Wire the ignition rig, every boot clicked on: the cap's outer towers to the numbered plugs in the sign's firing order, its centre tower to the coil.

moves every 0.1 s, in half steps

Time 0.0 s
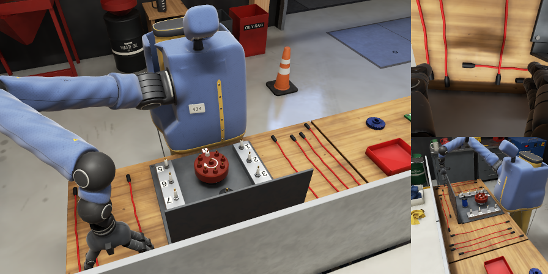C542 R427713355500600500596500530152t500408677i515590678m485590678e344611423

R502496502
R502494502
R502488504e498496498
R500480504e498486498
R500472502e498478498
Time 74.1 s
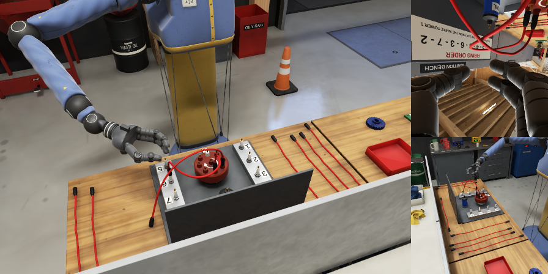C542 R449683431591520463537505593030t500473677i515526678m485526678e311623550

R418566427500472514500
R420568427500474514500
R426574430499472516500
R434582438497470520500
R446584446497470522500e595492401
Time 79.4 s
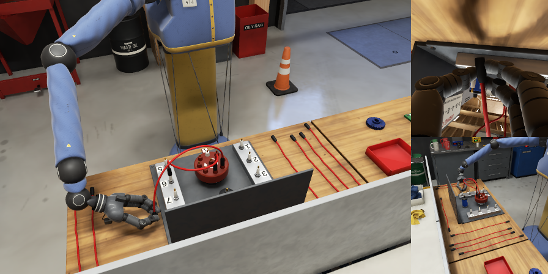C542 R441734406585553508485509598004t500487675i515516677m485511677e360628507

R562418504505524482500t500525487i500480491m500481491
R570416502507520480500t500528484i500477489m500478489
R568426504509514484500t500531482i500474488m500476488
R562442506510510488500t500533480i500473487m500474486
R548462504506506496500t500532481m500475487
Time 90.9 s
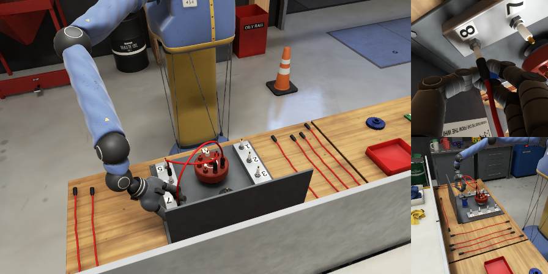C542 R466720405559579516513471595000t500491674i515519678m485501673e383609495

Rt500478502i500511499m500528504
Rt500475503i500513500m500531505
Ri500514501m500519503
R502500504t500492501i500506501m500508501
Rt500499500i500501500
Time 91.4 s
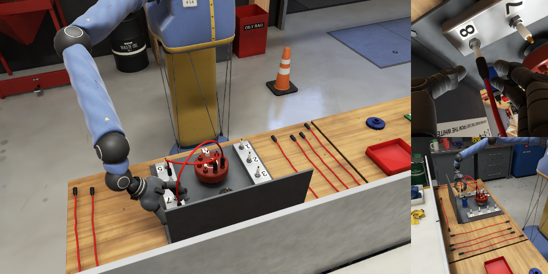C542 R466720405559579516513471595043t500466677i515533678m485531678e383609495

R502496506
R502494512
R503492516
R502494514
hold
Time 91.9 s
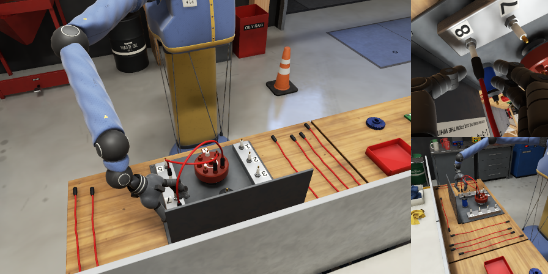C542 R466719407559579516513471595043t500467677i515532678m485531678e381608496

hold
hold
hold
Rt500504500i500496500m500495500
Rt500505500i500495500
Rt500505500i500495500m500495500
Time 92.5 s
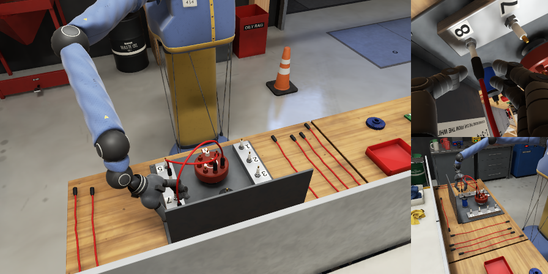C542 R466720407559579516513471595037t500470677i515529678m485528678e381609496

Rt500505500i500495500m500496500
Rt500504499i500497499m500496499
Rt500515495i500488497m500488496
Rt500505499i500496499m500496499
R498496502t500512496i500490497m500490497
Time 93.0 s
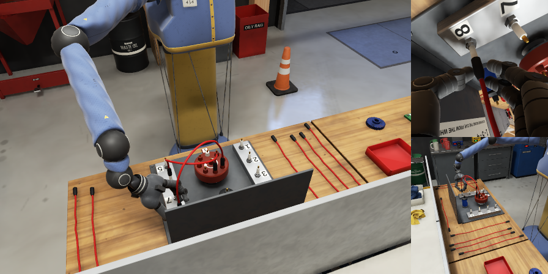C542 R466720406559579516513471595015t500481674i515520676m485518676e381609496

R494496502t500492503i500505502m500506502
R486494500t500491503i500505502
R474494497t500488503
R456494489t500496501
R440494486t500501500
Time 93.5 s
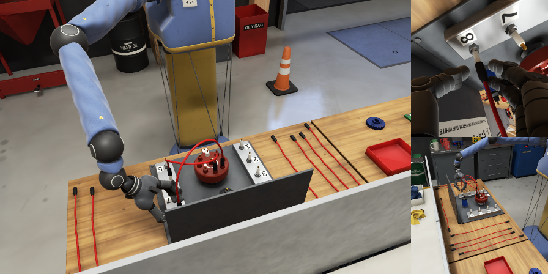C542 R460719405559579516513471595030t500472677i515523678m485525678e380608496

R421494481e512498496
R409494479e516498493
R410492489500502506500m500499500e506494498
R418490511500504514500e486486506
R435484544503506522500e458464513
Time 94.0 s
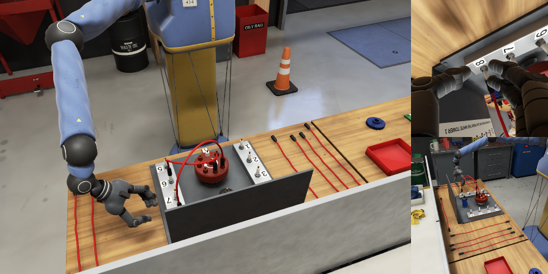C542 R439719401557581516514471595027t500474677i515524678m485524678e375604498

R454480574503510532500e441454526
R473478601503512542500e437460530
R486474619506512546500e449464528
R492474628508512550500e475456517
R496476630510514552500e500454504
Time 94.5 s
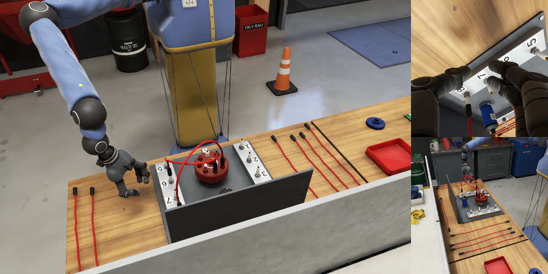C542 R428714428525596513536478591027t500474677i515524678m485524678e356591507

R506478628512518548500e520456493
R516484626513522542500e532466487
R534492621511530534500e532482485
R552500616509540524500
R570506610505548516500
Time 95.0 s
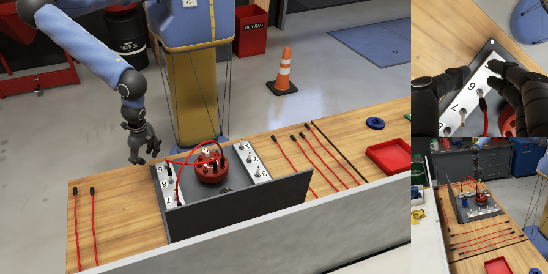C542 R432711457497598518560487579027t500474677i515524678m485524678e358583507

R584512605502554510500
R589514601502556506500e512526490
R589514597500554504500e512526490
R585512583494546502500e514526490
R576514566486536500500e518522489
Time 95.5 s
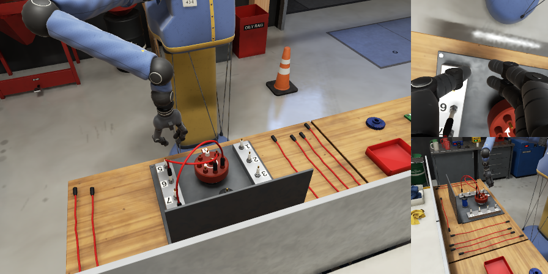C542 R453714484499598519591493541027t500474677i515524678m485524678e362589504

R561510542482522501500
R545506521480508501500
R528504505482500501500
R514502498486498500500
hold
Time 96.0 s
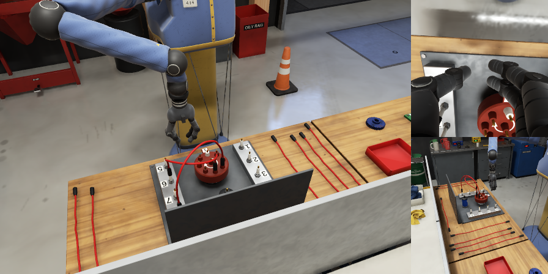C542 R466717490499600501596500529027t500474677i515524678m485524678e368591501

R502498502498498498500
hold
hold
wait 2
R502498502
hold
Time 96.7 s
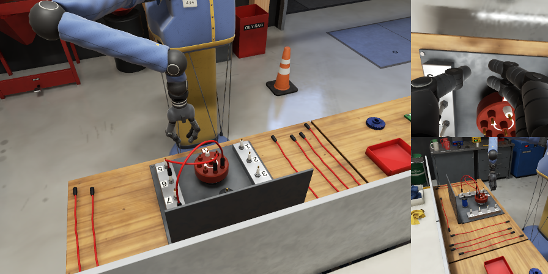C542 R466718489500600500595500530027t500474677i515524678m485524678e368591501

R502498502
hold
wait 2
B500504500
B500512500
B500522500
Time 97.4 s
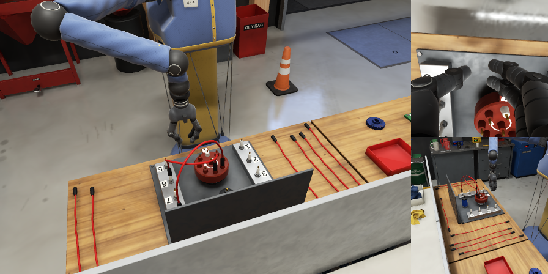C542 R469718490501600500595499530027t500474677i515524678m485524678e370591502

B500531500
R506496504 B499539500
B499546499
B500553499
B500559500
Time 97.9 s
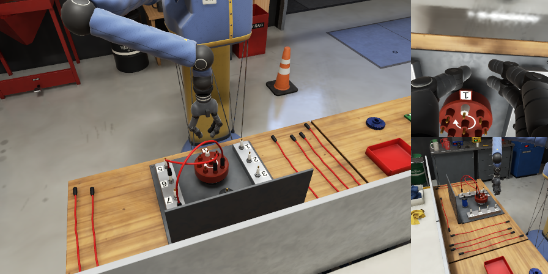C542 R492718498500600500595499530027t500474677i515524678m485524678e391591509

B499563500
B499567499
B499569499
B499570500
B499568500
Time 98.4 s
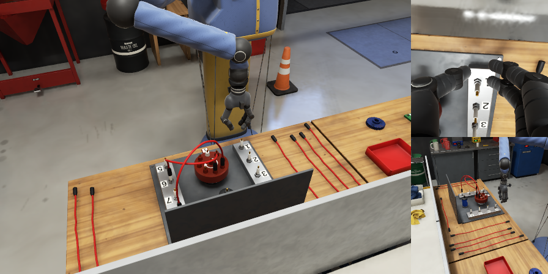C542 R528718509500600500596500530027t500474677i515524678m485524678e425591521

B500565500
B500563500
B499558499
B499551499
B500544500
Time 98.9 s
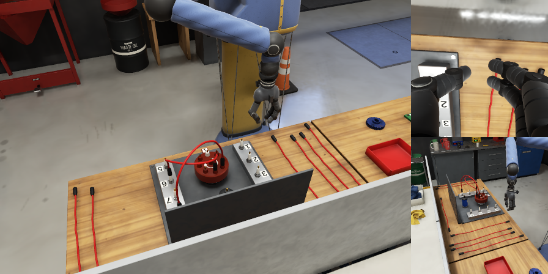C542 R557718519500600500596500529027t500474677i515524678m485524678e456591531

B500537500
B499529500
B500520500
B500510500
hold
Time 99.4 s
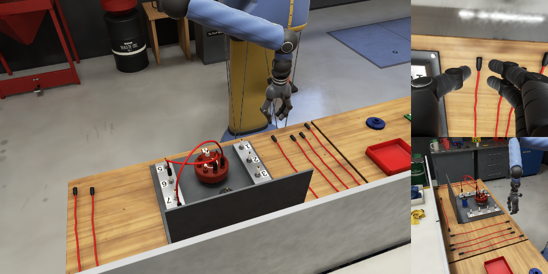C542 R568718522500600500596500529027t500474677i515524678m485524678e469591535

hold
hold
hold
R506498504
R506504498
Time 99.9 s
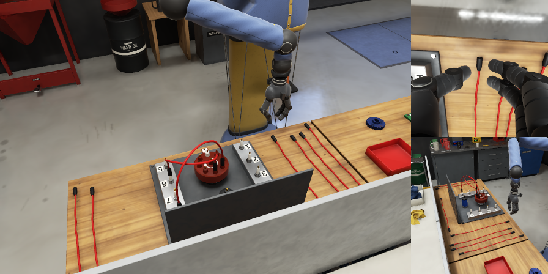C542 R568718522500600500596500529027t500474677i515524678m485524678e469591535

R508514494
R510526490e516512491
R510538488
R512542490498498500500
R510540494
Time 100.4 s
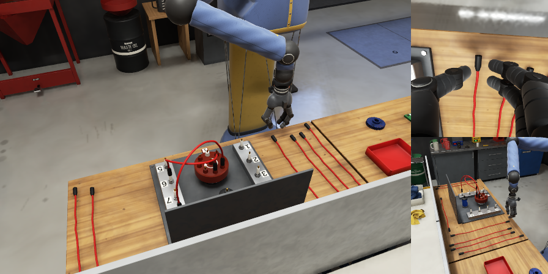C542 R570727519500600500595500530027t500474677i515524678m485524678e473595533

R506526498
R502516502
hold
R502500502
hold
hold
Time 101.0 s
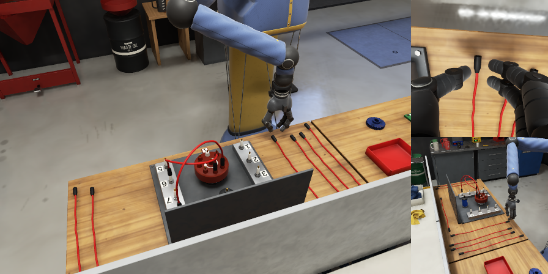C542 R570731518500600500595500530027t500474677i515524678m485524678e475598532

R500506500
R500516498
R500532496
R500542494e512522496
R498544496500502502500
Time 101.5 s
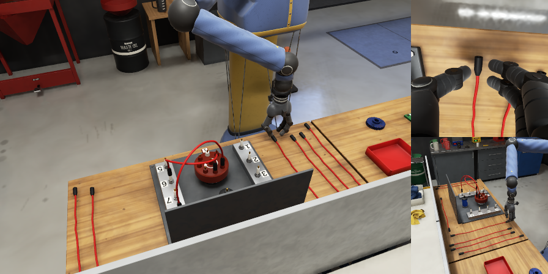C542 R570737517500600500595500530027t500474677i515524678m485524678e476602531

R500538500
R500524502
R500512502
hold
hold
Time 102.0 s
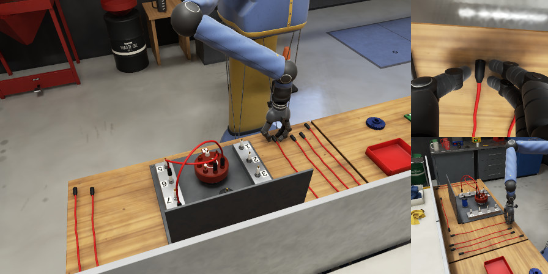C542 R570745516499600500596501529027t500475677i515524678m485524678e478605531

hold
Rt500505500i500496500m500496500
Ri500495500m500495500
Rt500505500
Rt500505500i500495500m500495500
